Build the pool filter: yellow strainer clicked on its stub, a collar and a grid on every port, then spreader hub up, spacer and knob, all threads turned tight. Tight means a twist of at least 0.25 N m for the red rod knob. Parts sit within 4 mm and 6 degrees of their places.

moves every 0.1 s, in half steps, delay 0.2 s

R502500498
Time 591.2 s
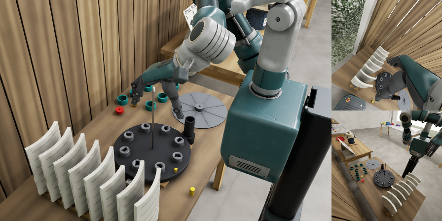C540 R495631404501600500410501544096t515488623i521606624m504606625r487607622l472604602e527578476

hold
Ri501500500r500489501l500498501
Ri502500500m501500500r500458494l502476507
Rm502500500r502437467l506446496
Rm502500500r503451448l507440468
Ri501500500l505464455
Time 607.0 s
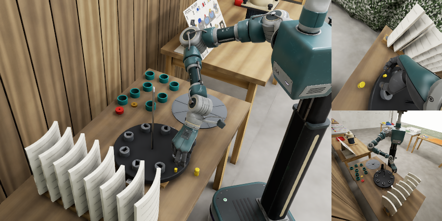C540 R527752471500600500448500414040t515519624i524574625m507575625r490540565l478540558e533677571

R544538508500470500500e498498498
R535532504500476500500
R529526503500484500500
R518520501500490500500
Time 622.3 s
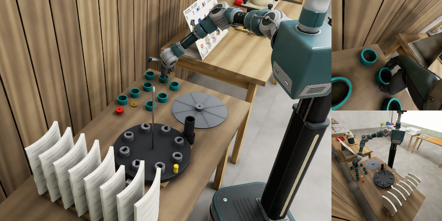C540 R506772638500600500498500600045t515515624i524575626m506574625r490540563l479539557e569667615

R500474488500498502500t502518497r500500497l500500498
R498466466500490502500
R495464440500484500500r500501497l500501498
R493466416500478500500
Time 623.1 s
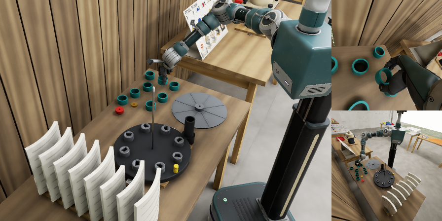C540 R503762618500600500479500598044t515515624i524575625m506573625r490541557l479541552e571662617

R503484390500470500500r500502499
R505484391500470500500e481512487
R507484391500470500500e479512485
R509484389500470500500e476516482
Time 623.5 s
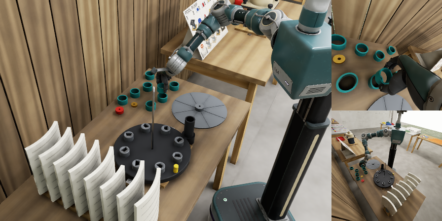C540 R503758595500600500458500591044t515515624i524575625m506573625r490542556l478541551e569664616

R509484389500472498500
R507482391500472500500
R507482391498472500500
R509480391498472500500
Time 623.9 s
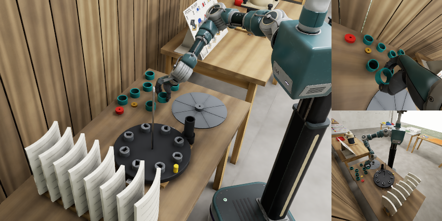C540 R504755572500600500440500580044t515515624i524575625m506573625r490543556l478541551e564668612

R509478391500470500500e463522464
R511478392500470500500e463520462
R516476394500470500500e464520460
R526474394500470500500e468520459
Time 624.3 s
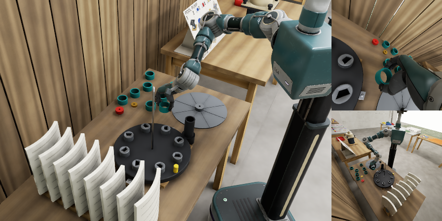C540 R506751549500600500424500565044t515515624i524575625m506573625r490543556l478541551e557673605

R530474397500470500500e468520457
R539478400500468500500e470520455
R546482403500468500500e472520454
R545496411500470500500
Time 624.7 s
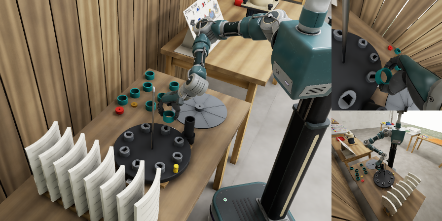C540 R511745527500600500411500546044t515515624i524575625m506573625r490543556l478541551e550678596

R543516423500474498500
R534534449500482498500
R519540472498490500500
R510534488
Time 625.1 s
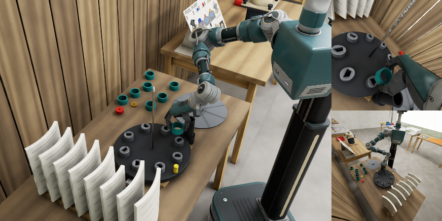C540 R520746509501600500404501527044t515515624i524575625m506573625r490543556l478541551e545683585

R505526495500498500500
R504516497
R502510498
R502504498
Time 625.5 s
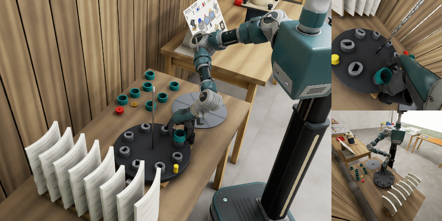C540 R521753507501600500403501524044t515515624i524575625m506573625r490543556l478541551e545688583

hold
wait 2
R500500500
R500502500504500499500
R500502500e493494493
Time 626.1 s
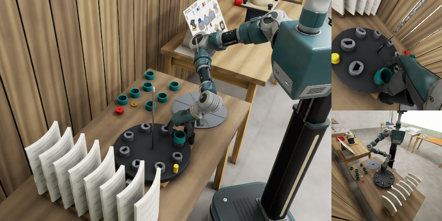C540 R521754507501600500403501524044t515515624i524575625m506573625r490543556l478541551e546688582

R500502500504500499500
R500506500
R502508500
R504510499
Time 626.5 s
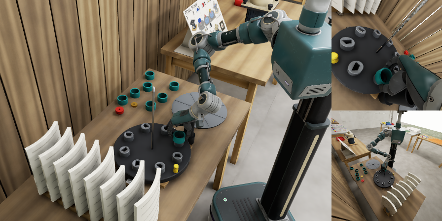C540 R521755507501600502403501524044t515515624i524575625m506573625r490543556l478541551e545688581

R502510500
R502510500
R502510500
R502510500
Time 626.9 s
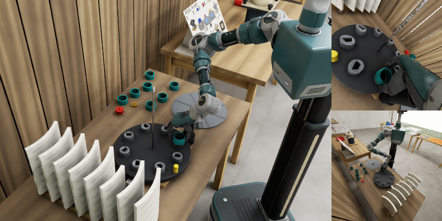C540 R521757507502600502403501524044t515515624i524575625m506573625r490543556l478541551e545688581

R502508498
R502508498
R502510498
R502510500
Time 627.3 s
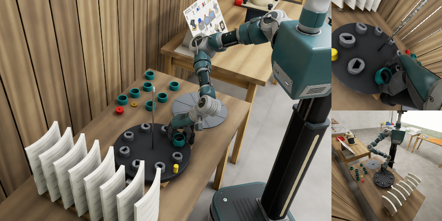C540 R521759507502600502403501524044t515515624i524575625m506573625r490543556l478541551e546689581

R502510500
R502510500
R502508498
R502504498
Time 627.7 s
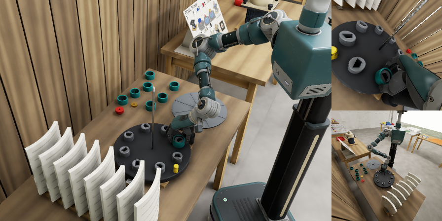C540 R521762507502600502403501524044t515515624i524575625m506573625r490543556l478541551e546690580

hold
R502500500
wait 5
Rt501510499i499496499m500495498
R502502498t499500500i500499500m500499500
R502500498t500499500i500501500m500501500
R504496497t500499500i500502500m500502500
R504486497t500499500i500502500m500502500
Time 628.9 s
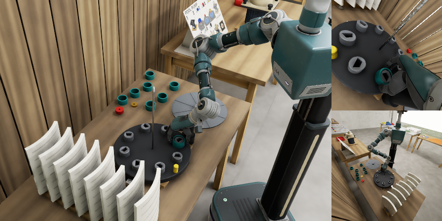C540 R521762507501600502403501524046t515514624i524575625m506573625r490543556l478541551e546691580

R502472500t500498500i500503500m500503500
R500450502t500493500i500509500m500511500r500498503l500500502
R501430504500502502500t500490500i500512500m500514500r500497504l500499503
R497414515500506502500t500494500r500500505l501498506e487464521
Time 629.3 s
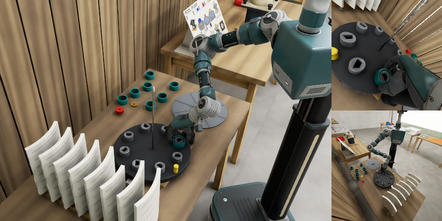C540 R521759507502600502403501524050t515512624i524578625m506576625r490543556l478541551e546690581

R493410528500508500500r500499504l500499504e491456528
R488426549500514500500r500500502l500500502e503456542
R486450568500520500500r500500502l500500502e517462552
R483480586500528500500r500500502e529466560
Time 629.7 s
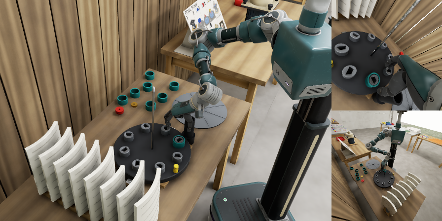C540 R520743510501600502404500527071t515504624i524589625m506590625r490541562l478540556e544683585

R483502597500532502500r500499503
R490516603500532502500r500500502l501500501
R496522604500534502500r500500502l501500501
R502522605500534500500
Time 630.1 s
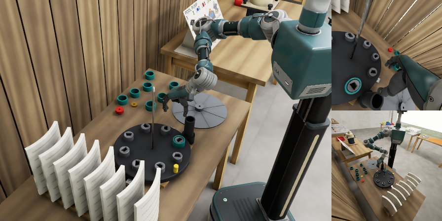C540 R516737528501600502411500545071t515504624i524589625m506590625r490540564l478540558e550676597

R506524603500534500500
R510524602500536502500e542464543
R510526602500536502500
R508526602500536502500
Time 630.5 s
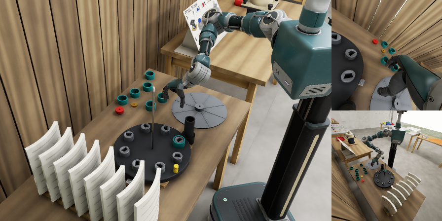C540 R516742551501600501424500566071t515504624i524589625m506590625r490540566l479540559e561670609

R508528604500534500500
R506528603500534500500
R506530603500536500500
R506530601500536502500
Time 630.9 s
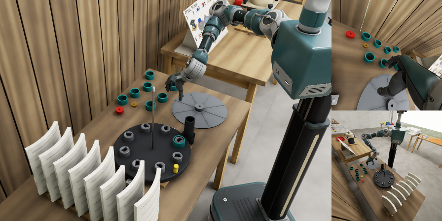C540 R517748573500600501444500583071t515504624i524589625m506590625r490540566l479540559e569664616

R504530601500534502500
R506530601498534500500
R506528601498534500500
R506528592500532500500
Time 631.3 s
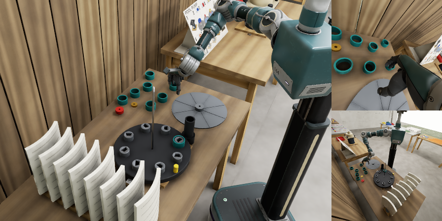C540 R518755595500600500467500595071t515504624i524589625m506590625r490540566l479540559e574660619

R506526580500528500500
R505524560500520500500
R503520542500514502500
R504516522502508502500
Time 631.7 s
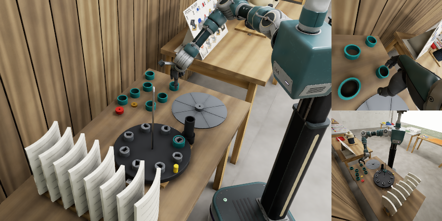C540 R519761615500600499490501600071t515504624i524589625m506590625r490540566l479540559e576658621

R504512509502504500500
R502506502500502500500
R502502500
hold
